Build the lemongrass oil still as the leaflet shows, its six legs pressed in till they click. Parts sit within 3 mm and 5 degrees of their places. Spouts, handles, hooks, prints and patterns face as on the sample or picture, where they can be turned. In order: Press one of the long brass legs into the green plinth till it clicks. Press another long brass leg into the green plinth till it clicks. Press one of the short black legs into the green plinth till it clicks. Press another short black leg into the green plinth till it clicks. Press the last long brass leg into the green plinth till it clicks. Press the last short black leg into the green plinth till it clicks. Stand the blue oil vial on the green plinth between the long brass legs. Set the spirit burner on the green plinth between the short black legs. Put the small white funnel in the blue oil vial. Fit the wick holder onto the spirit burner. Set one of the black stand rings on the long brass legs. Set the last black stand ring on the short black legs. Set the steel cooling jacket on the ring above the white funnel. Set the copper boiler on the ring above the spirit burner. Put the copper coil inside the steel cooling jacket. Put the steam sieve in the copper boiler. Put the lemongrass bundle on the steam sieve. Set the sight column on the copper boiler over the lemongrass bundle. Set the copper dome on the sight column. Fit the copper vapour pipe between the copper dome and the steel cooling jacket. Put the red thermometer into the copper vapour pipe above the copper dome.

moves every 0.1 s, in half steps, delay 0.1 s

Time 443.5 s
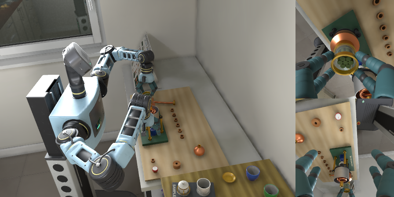C534 R482706495500594534400500500099t519442631i519557631m481558631r481442631e453674408 L481721589494599485593500464039t519527630i519473630m481473630r481527630e426682644

Lt500509501m500490501r500511501
Lr500507501
hold
Li500499501
hold
hold
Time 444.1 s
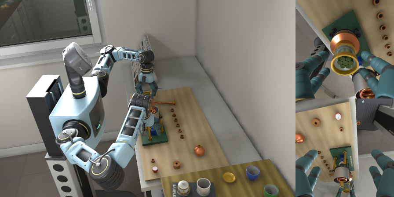C534 R482706495500594534400500500099t519442631i519557631m481558631r481442631e453674408 L481721589494599485593500464060t519538631i519462631m481462631r481538631e426682644

L497496497
L497484497
L498466499
L498434499
L501406498501502498500
L506392487503506499500
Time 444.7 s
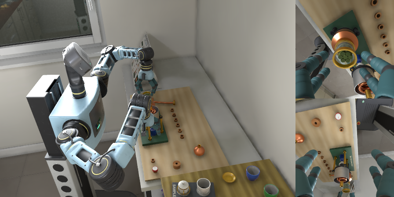C534 R482706495500594534400500500099t519442631i519557631m481558631r481442631e453674408 L481714589494599485594500465060t519538631i519462631m481462631r481538631e427682644

L517390474503514499500e598500474
L534408455505524498500e612482464
L550426439507530498500e615458453
L565446421510536495500e613442441
L578464406511542493500e611440430
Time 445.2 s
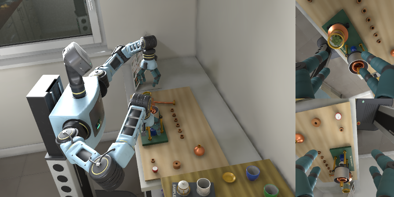C534 R482706495500594534400500500099t519442631i519557631m481558631r481442631e453674408 L487696582493599488588500453060t519538631i519462631m481462631r481538631e445681640

L587484394509546492500e602432418
L593502388510548491500e592432411
L596516387508548490500e583440406
L596528387508548488500e578458402
L593538388506548487500
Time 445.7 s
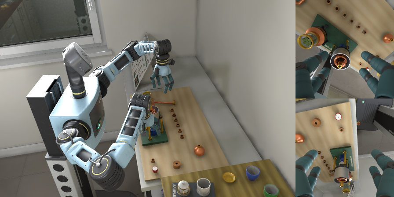C534 R482706495500594534400500500099t519442631i519557631m481558631r481442631e453674408 L505695561495600497569501427060t519538631i519462631m481462631r481538631e466668624

L592548390505550487500
L589558393505550487500
L588566397503550486500
L585574400503550486500
L582582403501550485500
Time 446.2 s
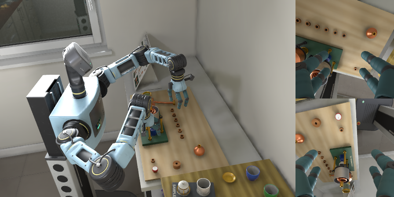C534 R482706495500594534400500500099t519442631i519557631m481558631r481442631e453674408 L524705540501600502541501409060t519538631i519462631m481462631r481538631e479666603

L576592408501550485500
L572600413501550485500
L566610423501550485500
L559620431499550485500
L548626445499548485500
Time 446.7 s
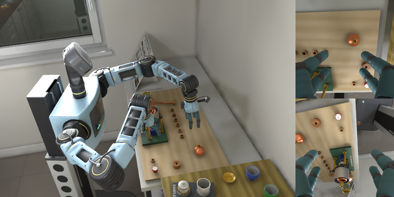C534 R482706494500594534400500500099t519442631i519557631m481558631r481442631e453674408 L539723523510600502508501400060t519538631i519462631m481462631r481538631e486673584

L536628457496544486500
L522614472498536489500
L511592485496524492500
L503562492498514495500
L499536497
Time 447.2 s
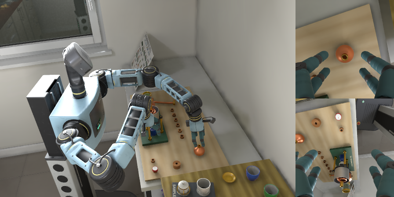C534 R482706494500594534400500500099t519442631i519557631m481558631r481442631e453674408 L546745516516599498483500401060t519538631i519462631m481462631r481538631e488684576

hold
hold
hold
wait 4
L498498506
hold
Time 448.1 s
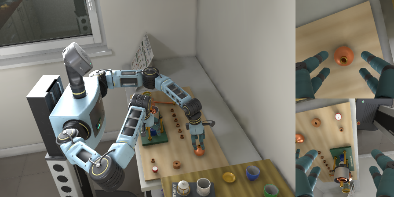C534 R482706494500594534400500500099t519442631i519557631m481558631r481442631e453674408 L546748515517598497481500402060t519538631i519462631m481462631r481538631e488687577

hold
hold
hold
L497508501
L497518501
